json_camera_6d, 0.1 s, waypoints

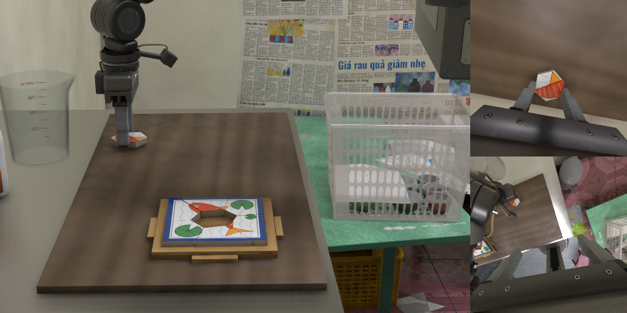R -45 -379 1427, 1 93 37, 10 -37 92, 110. L -198 -43 1412, 1 93 37, 1 37 -93, 49. Base. Camera 1426, -1 -93 -37
{"right": {"position": [-0.045, -0.379, 1.427], "rotation": [-0.995, -0.030, 0.092, 0.097, -0.368, 0.925], "gripper": 0.110}, "left": {"position": [-0.198, -0.043, 1.412], "rotation": [1.000, -0.014, 0.009, 0.013, 0.367, -0.930], "gripper": 0.049}, "base": [0.000, 0.000, 0.000]}

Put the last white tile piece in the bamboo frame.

{"right": {"position": [-0.044, -0.380, 1.426], "rotation": [-0.995, -0.030, 0.092, 0.097, -0.368, 0.925], "gripper": 0.110}, "left": {"position": [-0.187, -0.061, 1.382], "rotation": [0.985, 0.056, -0.164, -0.173, 0.362, -0.916], "gripper": 0.039}, "base": [0.000, 0.000, 0.000]}
